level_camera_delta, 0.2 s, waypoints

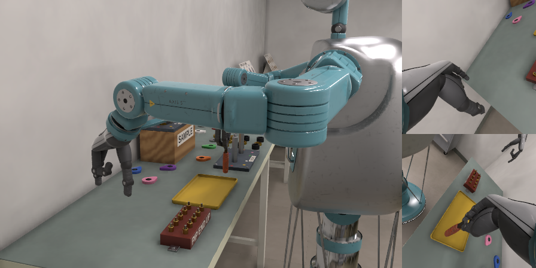R 81 366 1301, 1 98 21, -47 19 -86, 0, tips 15 38 124, 22 55 126, 5 48 121. L -182 310 791, 0 100 0, 79 0 -61, 51, tips 15 -1 125, 15 -92 125, 6 -44 74. Base. Camera 517, 0 25 97, 100 0 0

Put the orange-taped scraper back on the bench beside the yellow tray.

R510517555490520473500t510529486i497473485m500500500 L500500500500500500499t500500500m500500500 B499500500
